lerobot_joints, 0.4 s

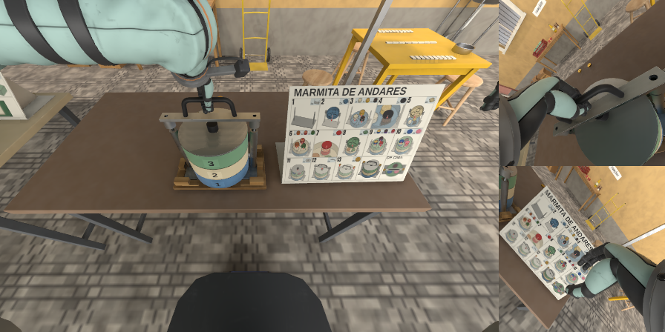R joints 125 125 -85 119 133 -90 41, 399 -413 336, 0 1 -100, 99 17 0, 42, tips 13 12 105, 17 66 105, 3 67 105. L joints 118 57 -83 112 111 -107 130, 524 97 257, -2 0 -100, -96 -26 2, 0, tips 12 -42 102, 18 -41 104, 4 -37 103. Torso joints 180. Base. Head 0 43. Camera 181 -1 505, 57 0 -82, 0 -100 0
{"right_j1.pos": 125.4, "right_j2.pos": 124.5, "right_j3.pos": -85.3, "right_j4.pos": 119.1, "right_j5.pos": 133.1, "right_j6.pos": -90.2, "right_j7.pos": 40.6, "right_grip.pos": 52, "right_thumb_x.pos": 12.5, "right_thumb_y.pos": 11.9, "right_thumb_z.pos": 104.5, "right_index_x.pos": 17.3, "right_index_y.pos": 66.2, "right_index_z.pos": 105.5, "right_middle_x.pos": 3.0, "right_middle_y.pos": 67.0, "right_middle_z.pos": 105.2, "left_j1.pos": 118.4, "left_j2.pos": 57.1, "left_j3.pos": -82.8, "left_j4.pos": 111.5, "left_j5.pos": 110.6, "left_j6.pos": -106.8, "left_j7.pos": 129.5, "left_grip.pos": 0, "left_thumb_x.pos": 12.1, "left_thumb_y.pos": -41.8, "left_thumb_z.pos": 102.3, "left_index_x.pos": 18.4, "left_index_y.pos": -41.1, "left_index_z.pos": 104.1, "left_middle_x.pos": 3.7, "left_middle_y.pos": -36.9, "left_middle_z.pos": 103.4, "t1.pos": 179.5, "forward.pos": 0.0, "left.pos": 0.0, "turn_left.pos": 0.0, "pan.pos": 0.0, "tilt.pos": 43.0}

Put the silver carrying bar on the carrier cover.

{"right_j1.pos": 125.4, "right_j2.pos": 124.6, "right_j3.pos": -85.3, "right_j4.pos": 119.1, "right_j5.pos": 133.1, "right_j6.pos": -90.2, "right_j7.pos": 40.6, "right_grip.pos": 53, "right_thumb_x.pos": 12.6, "right_thumb_y.pos": 11.1, "right_thumb_z.pos": 104.5, "right_index_x.pos": 17.2, "right_index_y.pos": 66.3, "right_index_z.pos": 105.4, "right_middle_x.pos": 3.0, "right_middle_y.pos": 67.1, "right_middle_z.pos": 105.2, "left_j1.pos": 117.0, "left_j2.pos": 56.8, "left_j3.pos": -83.4, "left_j4.pos": 112.4, "left_j5.pos": 108.5, "left_j6.pos": -105.9, "left_j7.pos": 130.5, "left_grip.pos": 0, "left_thumb_x.pos": 17.0, "left_thumb_y.pos": -61.8, "left_thumb_z.pos": 91.2, "left_index_x.pos": 15.9, "left_index_y.pos": -26.0, "left_index_z.pos": 96.2, "left_middle_x.pos": 4.6, "left_middle_y.pos": -26.4, "left_middle_z.pos": 96.1, "t1.pos": 179.6, "forward.pos": -0.1, "left.pos": 0.0, "turn_left.pos": 0.0, "pan.pos": 0.0, "tilt.pos": 43.0}
